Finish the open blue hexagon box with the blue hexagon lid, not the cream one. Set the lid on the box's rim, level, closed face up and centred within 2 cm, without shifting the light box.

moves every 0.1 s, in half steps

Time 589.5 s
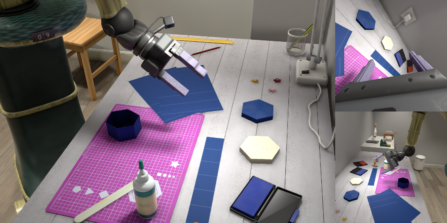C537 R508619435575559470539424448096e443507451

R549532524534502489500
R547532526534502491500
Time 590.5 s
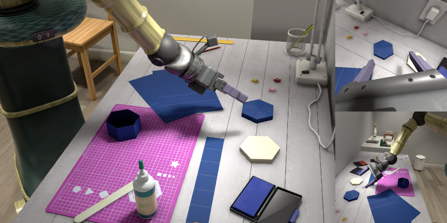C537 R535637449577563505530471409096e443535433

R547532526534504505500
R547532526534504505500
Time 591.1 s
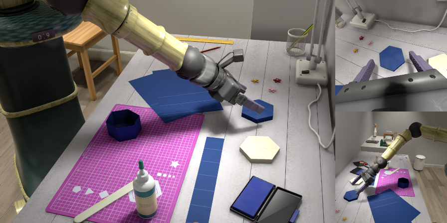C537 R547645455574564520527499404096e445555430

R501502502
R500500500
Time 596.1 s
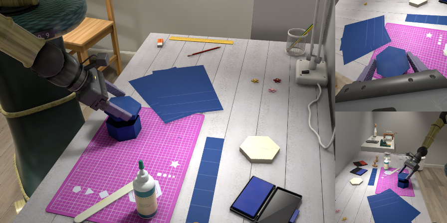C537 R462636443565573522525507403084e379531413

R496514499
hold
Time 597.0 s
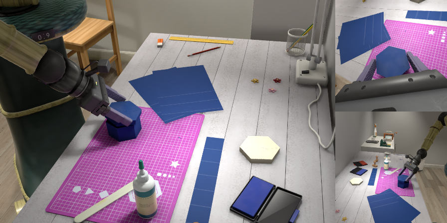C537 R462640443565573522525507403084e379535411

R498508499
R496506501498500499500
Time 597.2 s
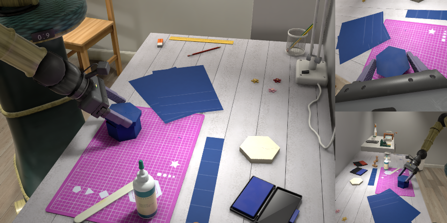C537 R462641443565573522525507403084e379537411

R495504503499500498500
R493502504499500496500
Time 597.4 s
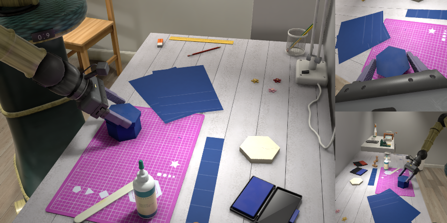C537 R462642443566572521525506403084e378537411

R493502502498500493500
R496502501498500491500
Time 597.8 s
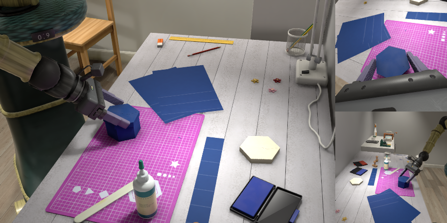C537 R461642443570569520525503403084e374542410

R500506500498500491500
R500508500498500493500
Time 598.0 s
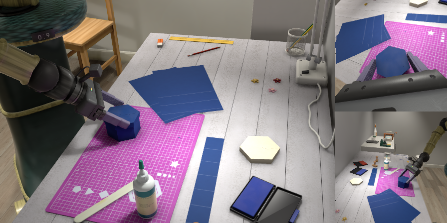C537 R461643443572567520525501403084e371545410

R500510500499500496500
R502510501
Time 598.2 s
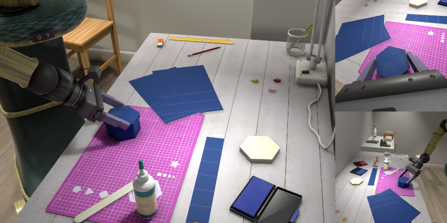C537 R461644443573565519525500403084e370547409

R502506499501500498500
R502504501499500498500
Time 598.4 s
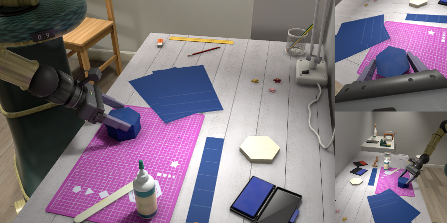C537 R461645443574565519525500403084e370549409

hold
hold
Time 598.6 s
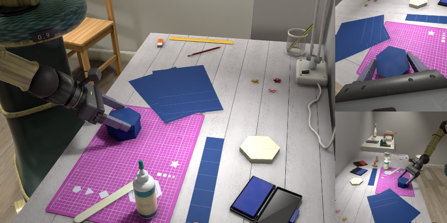C537 R461645443574564519525499403084e370549409

R500500500
hold
R500500500500500500526
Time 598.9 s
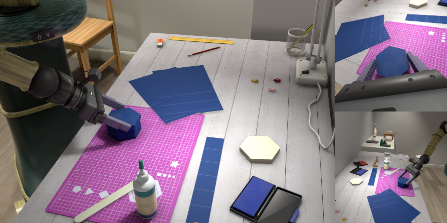C537 R461645443574564519525499403088e369549409

hold
hold
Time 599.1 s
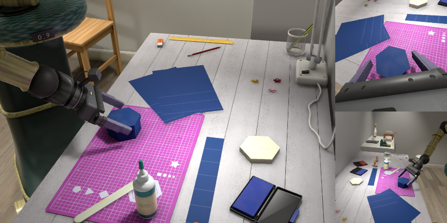C537 R461645443574564519525499403110e369549409

hold
R500498500
R498492499
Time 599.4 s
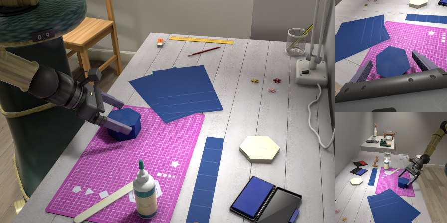C537 R461645443574564519525499403110e369549409

R496482499
R492468500
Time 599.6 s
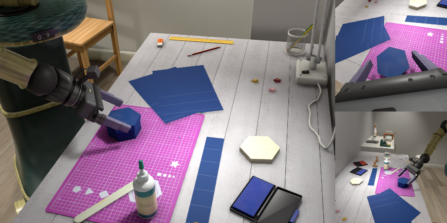C537 R461643443574564519525499403110e369548410

R484454498499500502500
R475442493499500504500
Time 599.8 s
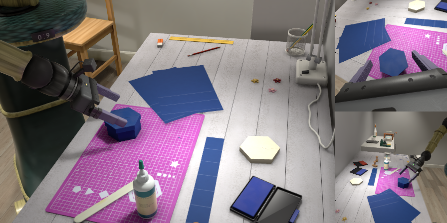C537 R459637443574565519525499403110e367543411

R469438491498500506500
R467444493500500506500
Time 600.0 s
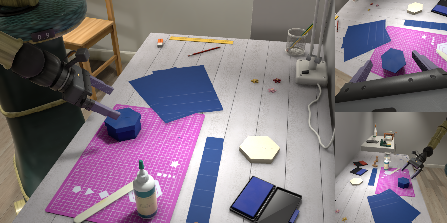C537 R455631441572567518525499403110e363534414

R473454494498500506500
R481468495499500504500
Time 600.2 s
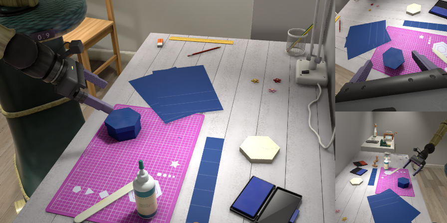C537 R452626441571569518525499403110e360528416

R488482497
R496492499
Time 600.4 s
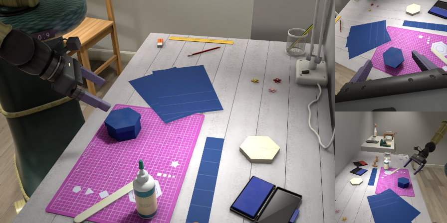C537 R451625441570569518525500403110e358526418

hold
hold
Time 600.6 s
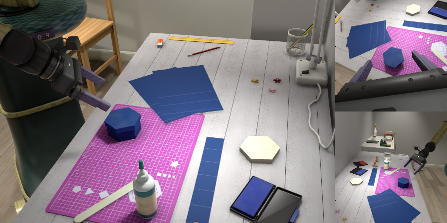C537 R451624441570569518525500403110e358526418

hold
hold
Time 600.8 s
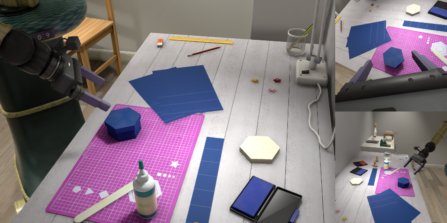C537 R451625441570569518525500403110e358526418

hold
hold
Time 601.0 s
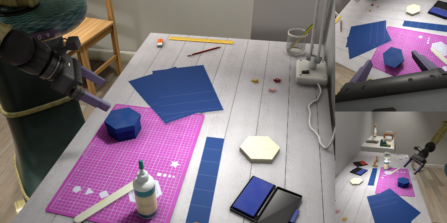C537 R451625441570569518525500403110e358526418

hold
hold
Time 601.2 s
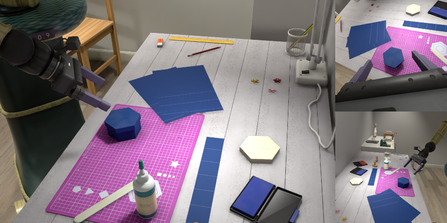C537 R451625441570569518525500403110e358526418

done
